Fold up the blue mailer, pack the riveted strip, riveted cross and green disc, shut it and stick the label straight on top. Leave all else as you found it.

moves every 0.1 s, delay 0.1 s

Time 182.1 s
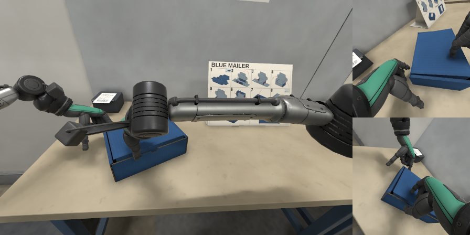C533 R476573320496600508456490589022t515521624i515572625m507544574r490541566l479539560e575531297 L441584341531591473447493416070t515512623i515397625m507457574r490459566l479461559e388548254

R545471513i500500501 L481459473
R549472515i499504501 L482458471
R551473517i499506500 L482458471e488485478
R545477515500501499500i499504500 L484463474
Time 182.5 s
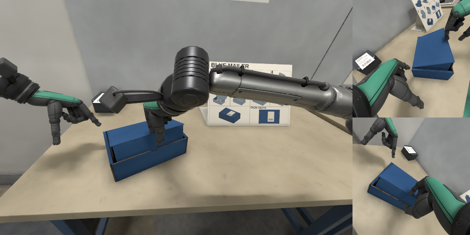C533 R492562325496600507455492589021t515521624i516569625m507544574r490541566l479539560e589529291 L432569332531591474447494416070t515512623i515397625m507457574r490459566l479461559e382544245

R527486508 L490478484
R509495503
R500500501 L499500500
hold
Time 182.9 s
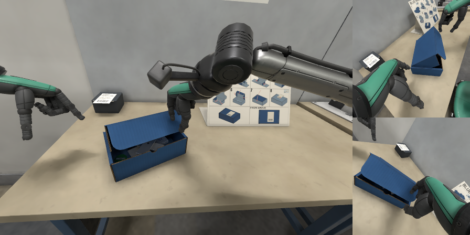C532 R504556329496600507456492589023t515521624i515573625m507544574r490541566l479539560e598529286 L427559325531591473447494416070t515512623i515397625m507457574r490459566l479461559e379540240

hold
hold
hold
L500499499
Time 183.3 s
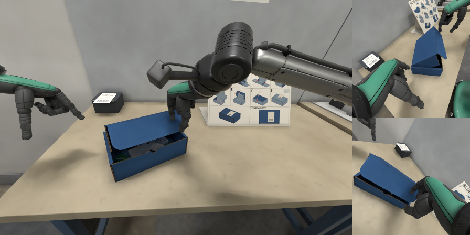C533 R504556329497600507456492589023t515521624i515573625m507544574r490541566l479539560e598529285 L428559325531591473447493416070t515512623i515397625m507457574r490459566l479461559e380540240

R501500500
hold
hold
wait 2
B494500500
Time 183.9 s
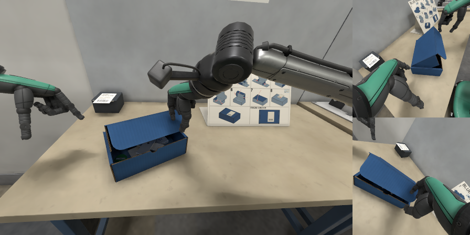C533 R504556329497600507456492589023t515521624i515573625m507544574r490541566l479539560e598529285 L428558324531591473447493416070t515512623i515397625m507457574r490459566l479461559e380540240

B480500500
B465500500
B458500500
B462500500
